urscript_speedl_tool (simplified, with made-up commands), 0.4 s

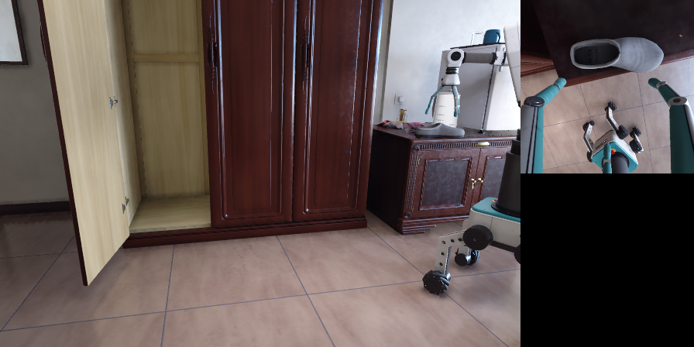R 1008 174 1843, 0 100 -1, 84 -1 -54, 175, tips 0 -96 200, 83 48 200, -83 48 200. Base. Camera 906, 0 27 96, 100 0 0

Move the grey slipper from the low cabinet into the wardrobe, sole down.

speedl(in_tool([0.088, -0.011, -0.004, 0.00, 0.00, -1.10]), a=5)
rq_move(0)
set_thumb([0.000, 0.000, 0.000])
set_index([0.000, 0.000, 0.000])
set_middle([0.000, 0.000, 0.000])
set_base([0.000, 0.000, 0.000])
